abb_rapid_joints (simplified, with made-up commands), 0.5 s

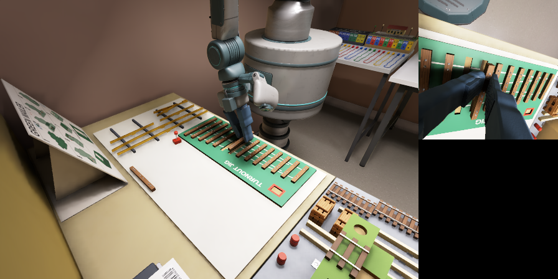R joints -14 50 134 102 22 -96, 350 177 720, -8 36 -93, -13 92 36, 8. Torso joints 172. Base. Camera 744 575 1126, -43 -67 -60, -83 56 -2
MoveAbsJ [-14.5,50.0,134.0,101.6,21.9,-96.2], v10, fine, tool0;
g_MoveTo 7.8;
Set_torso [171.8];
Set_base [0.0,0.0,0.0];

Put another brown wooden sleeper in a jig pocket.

MoveAbsJ [-14.7,51.7,133.4,104.5,21.8,-99.3], v30, fine, tool0;
g_MoveTo 5.5;
Set_base [0.2,-0.1,0.0];
